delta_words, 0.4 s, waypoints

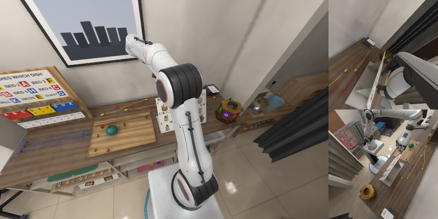R -6 446 642, 7 100 -6, 97 -5 22, 20, tips 21 38 176, 22 95 178, 9 62 105, -14 57 93, -30 55 84. Base. Head -15 48. Camera 1596, 0 74 67, 100 0 0

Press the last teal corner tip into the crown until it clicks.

R left 108 down 52 near 15 tipnear 2 open 1t500500500i501500500m500500500r500500499l500500500 E500500
